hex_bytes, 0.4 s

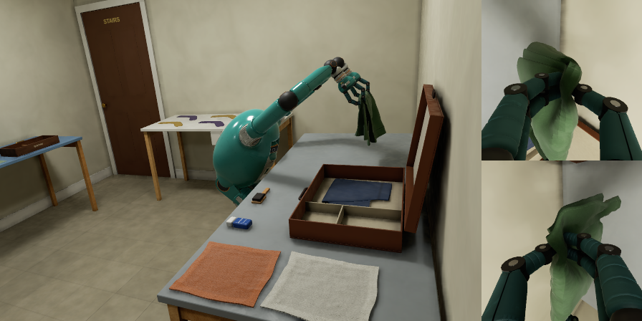R 582 344 1800, 59 77 -25, -71 64 29, 3, tips 0 -11 145, 12 9 146, -12 9 145. L 663 345 1977, 59 77 -25, 70 -64 -31, 3, tips 0 14 144, 12 -6 144, -12 -6 144. Base. Camera 1506, -3 31 95, 99 10 0

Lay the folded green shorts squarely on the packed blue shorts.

800800800800800800FFF800800800800800800800800800800800800800800800FFF8008008008008008008008008008006F8800
